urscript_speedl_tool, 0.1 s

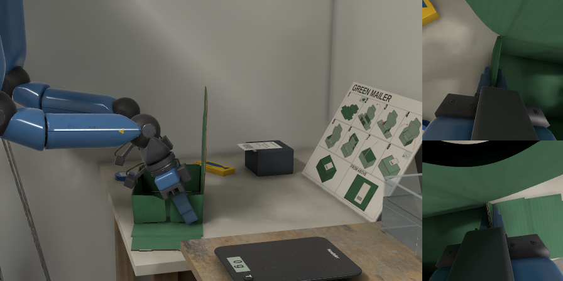R -46 509 1391, 46 89 1, 1 0 -100, 7. L -89 495 1618, 57 82 1, 1 0 -100, 14. Base. Camera 1379, 0 23 97, 100 0 0

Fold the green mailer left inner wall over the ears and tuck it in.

speedl(in_tool([0.000, 0.000, 0.000, 0.00, 0.00, 0.00]), a=5) # right
rq_move(255) # right
speedl(in_tool([0.000, -0.007, -0.007, 0.02, -0.03, -0.04]), a=5) # left
rq_move(233) # left
set_base([0.000, 0.000, 0.00])
